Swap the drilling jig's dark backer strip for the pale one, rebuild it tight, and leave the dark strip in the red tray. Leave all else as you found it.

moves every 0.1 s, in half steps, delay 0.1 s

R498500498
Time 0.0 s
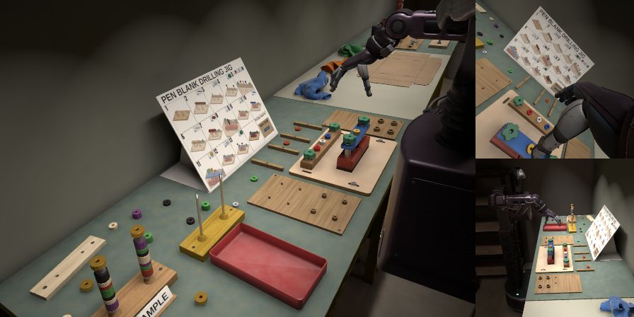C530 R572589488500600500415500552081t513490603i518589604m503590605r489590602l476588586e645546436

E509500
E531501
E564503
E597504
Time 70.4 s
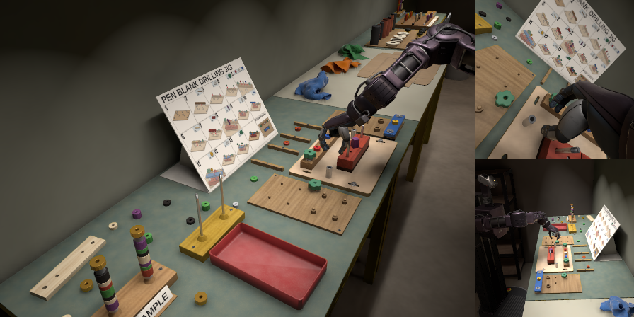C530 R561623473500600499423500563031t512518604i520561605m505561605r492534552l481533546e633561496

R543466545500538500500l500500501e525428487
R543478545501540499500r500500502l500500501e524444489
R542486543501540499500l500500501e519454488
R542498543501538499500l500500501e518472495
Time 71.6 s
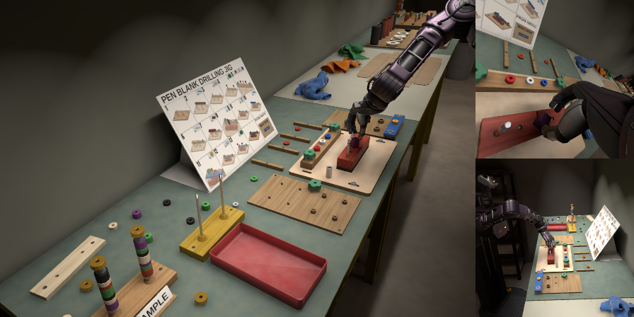C530 R582627495500600500479500598031t512518604i520561605m505561605r492534555l482533549e640547495

R501522496
R501512496
R500504497
hold
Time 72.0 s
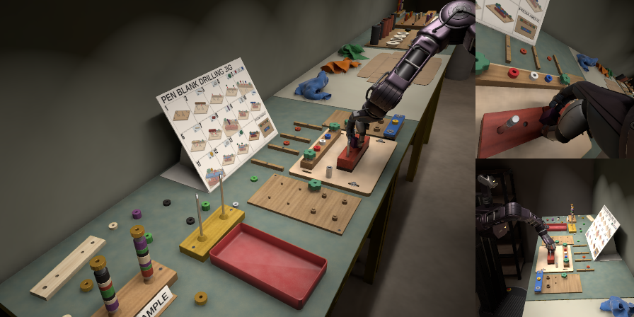C530 R582632495500600500478500598031t512518604i520561605m505561605r492534555l482533549e638550496

hold
Rt500505500i500496500m500495500
R500500497t500511500i500490500m500489500
Ri500490500
Rt501504499i500499500m500499499
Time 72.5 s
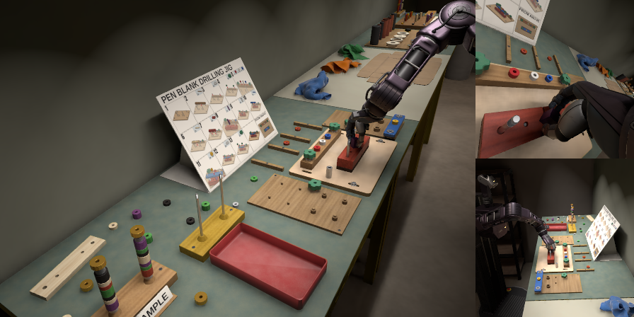C530 R582632495500600500478500598022t512522604i520557605m505557605r492534555l482533549e638550496

Rt501507497i499499499m500498498r500500498l501500499
Rt501512496i499496499m500496498l501500498
R500490497t501510497r500500497
R500480497i500494499l500500498
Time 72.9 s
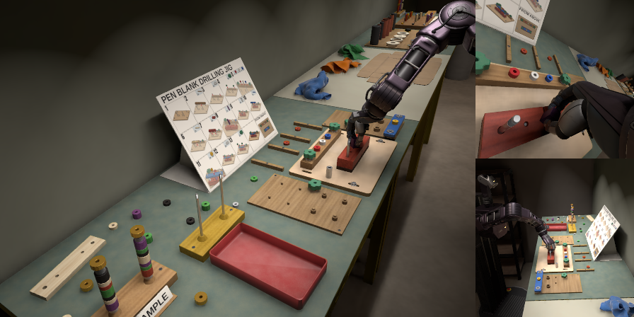C530 R582633495500600500478500598014t513527603i519554605m505554604r492534554l482533549e638550496

R500464497m499494498r500500498l500500498
R501454499t500509498i499494498r500500498e514468494
R501442499t500510498r500500498l500500498e521460492
R504432504e526456492
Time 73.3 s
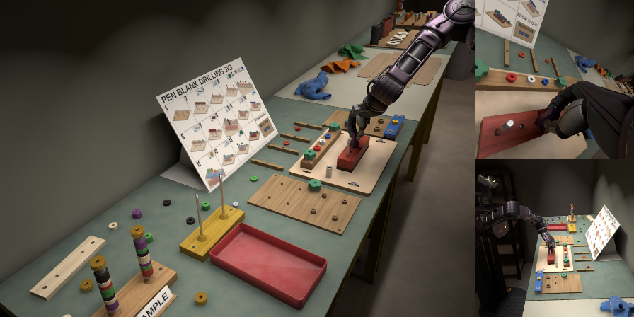C530 R582626495500600500478500598013t513527604i520553605m505553605r492534551l482533546e640546495

R515424519500498500500t501512496m500494498r499500498l500501498e543442488
R530422538500494500500e565440494
R548436560500490500500e587466517
R559460575500486500500t501511497r500501499l500501499e601498537
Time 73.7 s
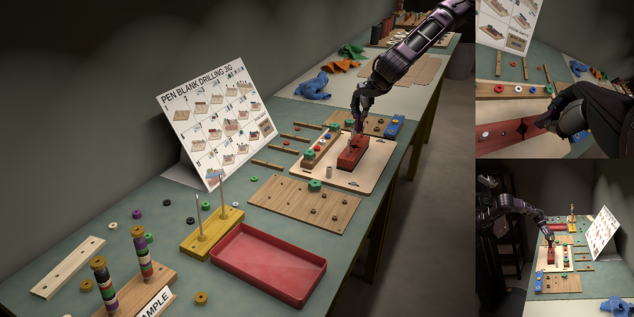C530 R585612499500600500477500597013t512527604i519553605m505553605r492534549l482534544e649535493

R564494585500486500500
R561526582500486500500
R552558568501488499500e568566548
R541580553501492499500r500501499e554592551
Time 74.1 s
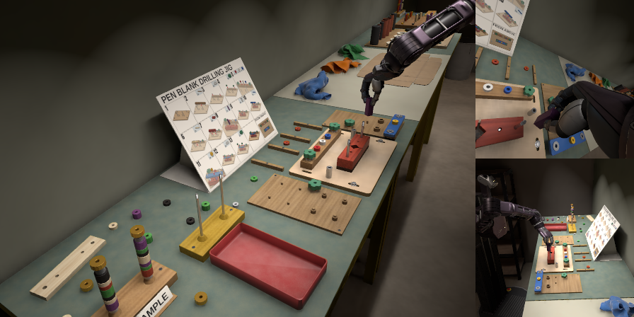C530 R598609516500600500467500594013t512527604i519553605m505553605r492535548l482535543e668538501

R529592537501494499500e533594544
R518588522e514574529
R507574507501498501500e504560520
R501558501e501554514
